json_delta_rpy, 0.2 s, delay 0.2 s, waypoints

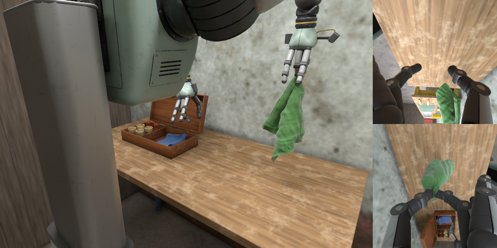R 550 -242 417, 7 0 -100, -100 1 -7, 0, tips 0 -12 143, 23 84 143, 0 4 143, -23 77 145. L 439 126 231, 0 -32 -95, 100 0 0, 49, tips 0 34 145, 23 -103 129, 0 -33 146, -23 -101 131. Base. Camera -291 -475 520, 71 63 -32, 66 -75 -2

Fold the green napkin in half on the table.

{"right": {"position": {"x": -23.5, "y": 38.4, "z": 1.0}, "rotation": {"roll": 0.5, "pitch": 2.8, "yaw": -1.9}, "thumb": {"thumb_x": 0.0, "thumb_y": 17.1, "thumb_z": -8.3}, "index": {"index_x": 0.0, "index_y": 3.5, "index_z": -2.6}, "middle": {"middle_x": 0.0, "middle_y": -20.3, "middle_z": -11.5}, "ring": {"ring_x": 0.0, "ring_y": 0.8, "ring_z": -0.7}}, "left": {"position": {"x": 3.4, "y": 0.5, "z": -14.1}, "rotation": {"roll": -5.5, "pitch": 0.3, "yaw": 0.0}, "thumb": {"thumb_x": 0.0, "thumb_y": 0.3, "thumb_z": 0.0}, "index": {"index_x": 0.0, "index_y": 0.1, "index_z": 0.1}, "middle": {"middle_x": 0.0, "middle_y": -0.2, "middle_z": 0.0}, "ring": {"ring_x": 0.0, "ring_y": -2.4, "ring_z": -1.6}}, "base": {"forward": 0.0, "left": -0.8, "turn_left": 0.0}}
